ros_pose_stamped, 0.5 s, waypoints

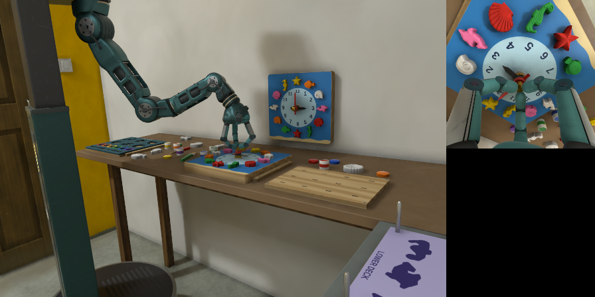R 418 -362 67, 0 0 -100, -50 86 0, 10, tips 0 -15 136, 11 6 137, -12 7 136. Base. Camera -240 -1264 325, 54 81 -22, 82 -56 -6
pose: {position: {x: 0.4185, y: -0.3619, z: 0.0667}, orientation: {x: 0.261, y: -0.965, z: 0.000, w: 0.002}}
gripper: {position: 0.0104}
thumb: {thumb_x: 0.0000, thumb_y: -0.0145, thumb_z: 0.1359}
index: {index_x: 0.0107, index_y: 0.0062, index_z: 0.1367}
middle: {middle_x: -0.0117, middle_y: 0.0068, middle_z: 0.1360}
base: {forward: 0.0000, left: 0.0000, turn_left: 0.000}

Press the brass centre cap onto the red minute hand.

pose: {position: {x: 0.4178, y: -0.3615, z: 0.0554}, orientation: {x: 0.261, y: -0.965, z: 0.000, w: 0.002}}
gripper: {position: 0.0101}
thumb: {thumb_x: 0.0000, thumb_y: 0.0069, thumb_z: 0.1180}
index: {index_x: -0.0166, index_y: -0.0092, index_z: 0.1061}
middle: {middle_x: 0.0146, middle_y: -0.0086, middle_z: 0.1075}
